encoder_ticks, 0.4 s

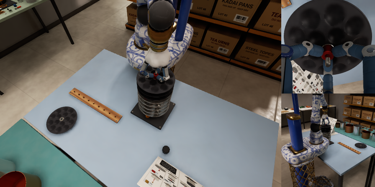R joints -29 6 7 121 -1 53 -93, 344 207 1055, -1 0 -100, -64 77 0, 15, tips 0 -17 132, 13 8 132, -12 7 133. Torso joints 582. Base. Camera 721 378 1515, -48 -32 -82, -52 85 -3
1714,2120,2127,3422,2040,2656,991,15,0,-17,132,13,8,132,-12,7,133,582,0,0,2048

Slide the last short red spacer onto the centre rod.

1720,2095,2125,3397,2044,2706,981,21,0,-19,132,16,9,133,-14,8,133,582,0,0,2048
